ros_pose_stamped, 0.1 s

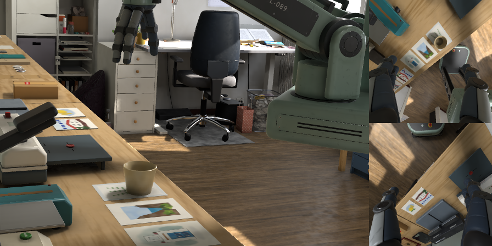R 612 31 306, 0 0 -100, 0 100 0, 126, tips 0 -75 146, 12 74 147, -12 74 147. L 388 451 324, 0 0 -100, 0 -100 0, 126, tips 0 75 145, 12 -74 147, -12 -74 147. Camera -162 1583 486, 35 -91 -24, -92 -38 6
right_pose: {position: {x: 0.6115, y: 0.0314, z: 0.3060}, orientation: {x: 0.000, y: 1.000, z: 0.000, w: 0.001}}
right_gripper: {position: 0.1261}
right_thumb: {thumb_x: 0.0000, thumb_y: -0.0749, thumb_z: 0.1456}
right_index: {index_x: 0.0115, index_y: 0.0736, index_z: 0.1468}
right_middle: {middle_x: -0.0115, middle_y: 0.0736, middle_z: 0.1468}
left_pose: {position: {x: 0.3884, y: 0.4513, z: 0.3237}, orientation: {x: 1.000, y: 0.000, z: 0.001, w: 0.000}}
left_gripper: {position: 0.1261}
left_thumb: {thumb_x: 0.0000, thumb_y: 0.0752, thumb_z: 0.1454}
left_index: {index_x: 0.0115, index_y: -0.0741, index_z: 0.1465}
left_middle: {middle_x: -0.0115, middle_y: -0.0741, middle_z: 0.1465}

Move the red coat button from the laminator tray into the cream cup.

left_thumb: {thumb_x: 0.0000, thumb_y: 0.0742, thumb_z: 0.1454}
left_index: {index_x: 0.0115, index_y: -0.0731, index_z: 0.1465}
left_middle: {middle_x: -0.0115, middle_y: -0.0731, middle_z: 0.1465}
